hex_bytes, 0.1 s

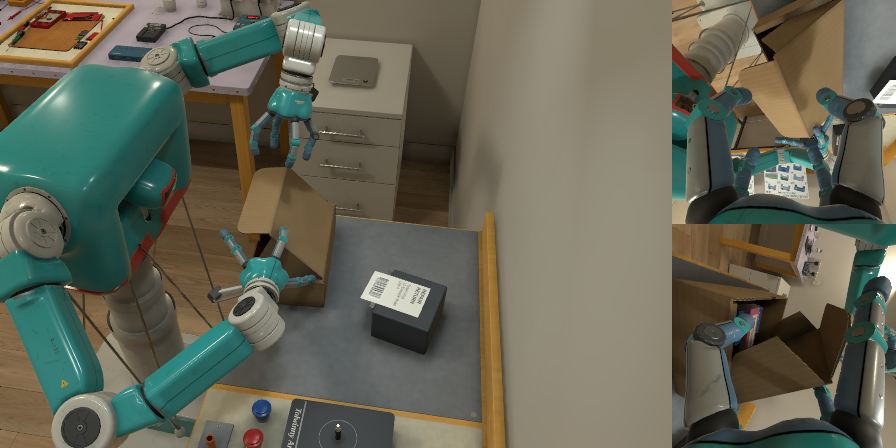R -125 804 786, -2 27 96, 52 -82 24, 89, tips 0 -48 123, 92 0 112, 0 54 122, -96 0 109. L -103 681 943, -22 92 -32, 91 32 28, 89, tips 0 51 123, 51 0 123, 0 -51 123, -51 0 123. Base. Camera 1735, 0 68 73, 100 0 0

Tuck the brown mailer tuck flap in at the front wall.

7F27E780B8008008003F68008008008008008008008008008008008007A37BB89173C8B07003B180080D8008008008008007F4800800800800800800800
